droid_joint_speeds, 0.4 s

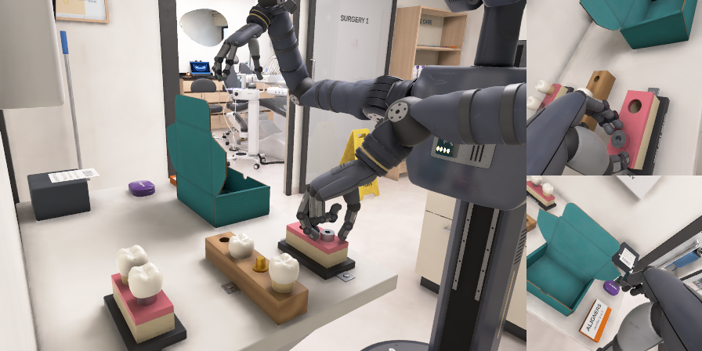R joints -58 84 113 108 96 -107 13, 337 -491 303, 0 0 -100, 100 0 0, 96, tips 15 -12 123, 21 106 124, 4 106 125, -13 107 122, -28 104 102. L joints 104 25 -103 115 69 -53 54, 462 -45 67, 0 0 -100, -69 72 0, 30, tips 15 -24 124, 24 -69 125, 7 -69 126, -10 -41 66, -21 -39 60. Torso joints 601. Camera 912 346 346, -59 -75 -30, -79 61 2

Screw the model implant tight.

[0.00, -0.01, -0.01, 0.01, 0.00, 0.01, 0.00, 0.00, 0.000, 0.000, 0.000, 0.000, 0.000, 0.000, 0.000, 0.000, 0.000, 0.000, 0.000, 0.000, 0.000, 0.000, 0.000, 0.03, -0.52, 0.04, -0.06, -0.17, -1.26, 2.02, 0.69, 0.000, 0.000, 0.000, 0.000, 0.000, 0.000, 0.000, 0.000, 0.000, 0.000, 0.000, 0.000, 0.000, 0.000, 0.000, 0.004]
